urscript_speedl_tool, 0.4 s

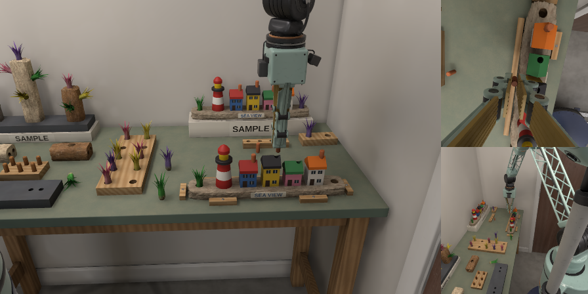R 150 409 834, 1 100 2, 3 2 -100, 10. Base. Camera 544, 0 46 89, 100 1 0

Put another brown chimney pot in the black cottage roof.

speedl(in_tool([-0.030, 0.101, -0.063, -0.01, 0.01, -0.02]), a=5)
rq_move(255)
set_base([0.000, 0.000, 0.000])
